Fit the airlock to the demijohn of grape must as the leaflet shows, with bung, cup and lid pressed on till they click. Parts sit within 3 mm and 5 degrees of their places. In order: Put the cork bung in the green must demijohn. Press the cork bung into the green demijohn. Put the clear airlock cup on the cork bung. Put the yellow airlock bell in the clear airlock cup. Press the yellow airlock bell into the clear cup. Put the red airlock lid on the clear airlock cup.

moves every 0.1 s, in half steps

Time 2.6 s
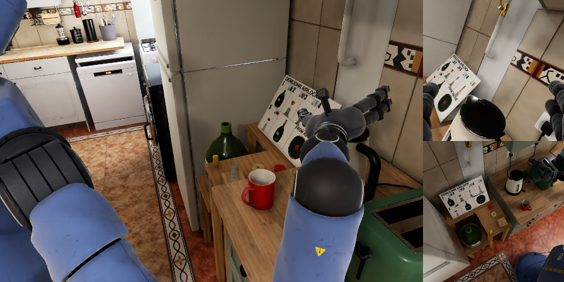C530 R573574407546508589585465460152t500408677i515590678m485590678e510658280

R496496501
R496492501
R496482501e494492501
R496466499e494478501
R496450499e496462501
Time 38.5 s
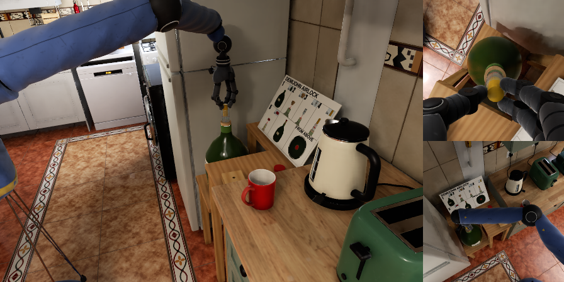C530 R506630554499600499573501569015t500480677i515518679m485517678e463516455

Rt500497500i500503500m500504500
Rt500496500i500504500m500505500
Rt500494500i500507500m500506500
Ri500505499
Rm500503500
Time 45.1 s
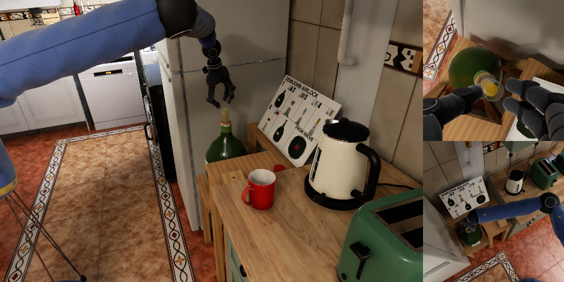C530 R504627554511597524576477561030t500473677i515526678m485525678e474516427

R509488504464492515500
R509490504464490515500
R509490504468490514500
R503490503479494507500
hold
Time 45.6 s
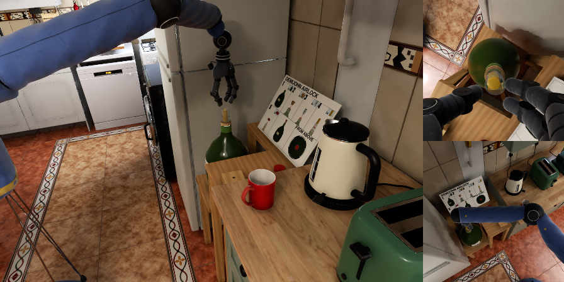C530 R506625554499600500572500569030t500473677i515526678m485525678e463514453

hold
hold
R493502498513504493500
R487504497526508488500
R486504491534510486500
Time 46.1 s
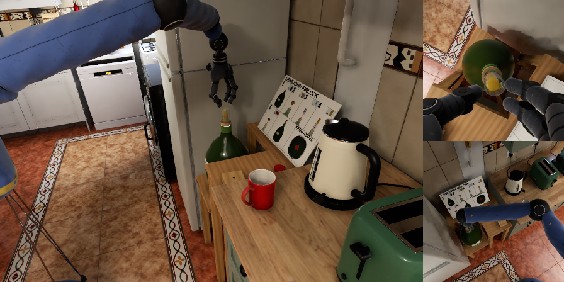C530 R505626554506599511574489566030t500473677i515526678m485525678e467514444

R482502494534510486500e544518391
R481506498535510483500e537522398
R480508501535510483500
R481514498536510485500
R483516498536508485500
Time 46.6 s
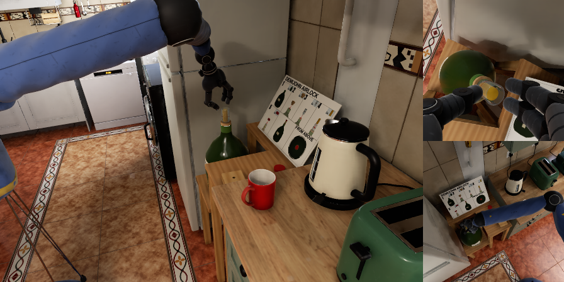C530 R501629554522590538576460551030t500473677i515526678m485525678e477519418

R485518496536508485500
R485520497536510485500e520552427
R485522497536510485500e516550437
R484522500534508486500
R489520498522506490500
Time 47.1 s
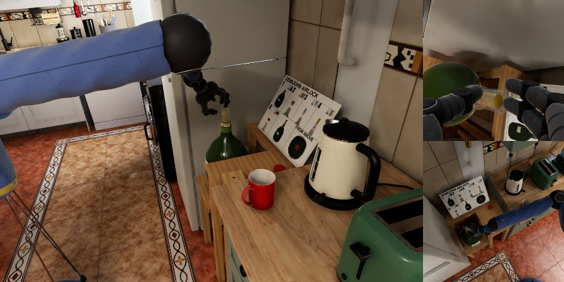C530 R499634554535574558573440533030t500473677i515526678m485525678e481530402

R493516498
R496512499
R496512501
R498506507
R500500510500496500500
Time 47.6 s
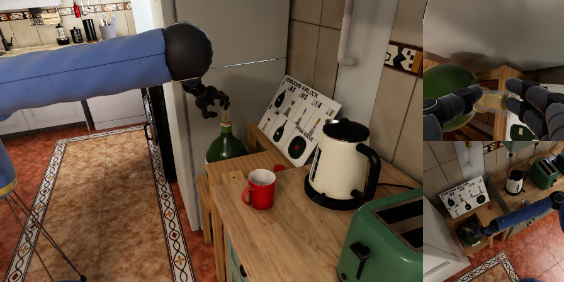C530 R499637554537571560572437529031t500473677i515526678m485528679e482534401

R501500506500484500500
R503500495500470500500m500497499e503506468
R503500489500462500500
R506498490500460500500m500497499
R506500490500460502500
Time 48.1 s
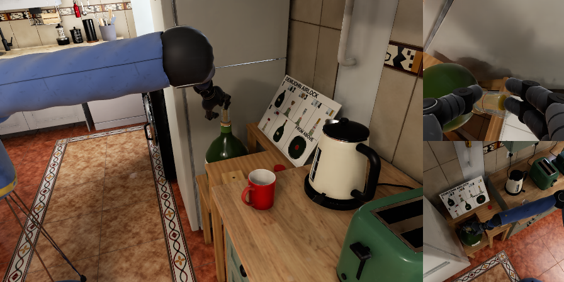C530 R500637553519571568561437548031t500473677i515526678m485526677e482535394

R504500491500460502500m500497500e501504477
R506500490500460500500
R506498492500462500500
R508500490500476502500
R505500488500492502500m500499501
